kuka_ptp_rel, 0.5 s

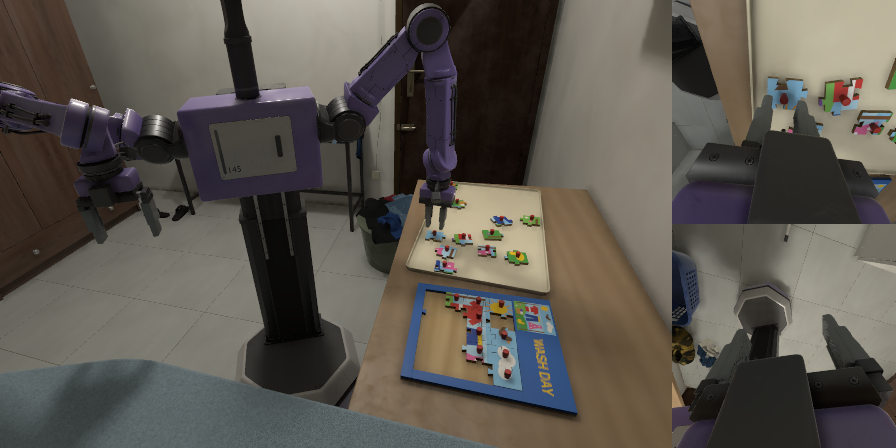R joints 155 63 42 127 86 104 -161, 381 -248 295, 0 0 -100, 0 -100 0, 94. L joints 163 36 -71 137 54 -8 20, 128 498 55, 0 0 -100, 58 81 0, 30. Torso joints 751. Base. Camera 1068 89 649, -86 9 -50, 15 99 -7

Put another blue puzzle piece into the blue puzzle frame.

R: PTP_REL {A1 0.05, A2 0.00, A3 0.03, A4 0.07, A5 0.02, A6 0.03, A7 0.06}
L: PTP_REL {A1 -0.69, A2 0.70, A3 0.21, A4 -0.54, A5 0.48, A6 -0.35, A7 0.68}
